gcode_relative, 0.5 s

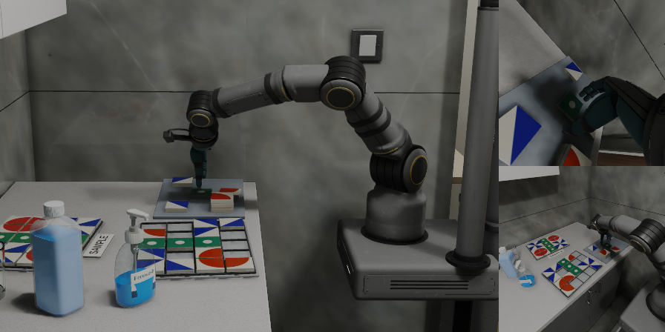R 503 -116 973, 0 0 -100, 2 -100 0, 59, tips 13 3 105, 18 75 105, 3 75 105. Base. Camera 416 1590 1490, -2 -96 -27, -100 2 1

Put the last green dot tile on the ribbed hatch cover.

G91 G1 X-0.6 Y-9.3 Z-12.8 A0.3 B0.1 C-0.3 S59.8
